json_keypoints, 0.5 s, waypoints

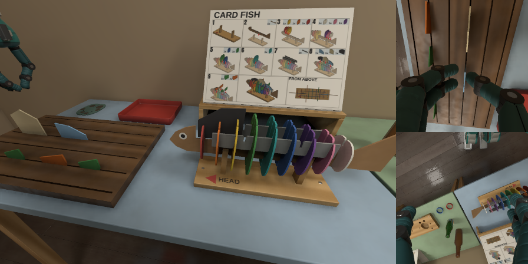R 316 -196 485, 0 0 -100, 0 100 0, 126, tips 0 -75 146, 12 74 147, -12 74 147. L 298 679 166, -6 -3 -100, 92 37 -7, 10, tips 0 14 146, 12 -13 147, -12 -13 147. Base. Head 32 32. Camera 184 47 284, 72 44 -53, 52 -85 0
{"right": {"points": [315.7, -196.0, 604.6, 316.2, -269.1, 484.6, 316.3, -123.0, 484.5], "thumb": [0.0, -74.9, 145.6], "index": [11.5, 73.6, 146.7], "middle": [-11.5, 73.6, 146.7]}, "left": {"points": [305.2, 682.0, 285.7, 311.8, 684.1, 165.0, 284.4, 673.0, 166.9], "thumb": [0.0, 13.8, 145.8], "index": [11.5, -12.8, 146.6], "middle": [-11.5, -12.9, 146.7]}, "base": [0.0, 0.0, 0.000], "head": [0.552, 0.560]}

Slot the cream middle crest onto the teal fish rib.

{"right": {"points": [316.0, -195.8, 604.5, 316.4, -269.0, 484.6, 316.6, -122.9, 484.4]}, "left": {"points": [287.6, 739.0, 231.1, 294.1, 741.7, 110.4, 266.9, 730.7, 112.2], "index": [11.5, -13.4, 146.7], "middle": [-11.5, -12.8, 146.7]}, "base": [0.1, 0.1, 0.000], "head": [0.550, 0.558]}
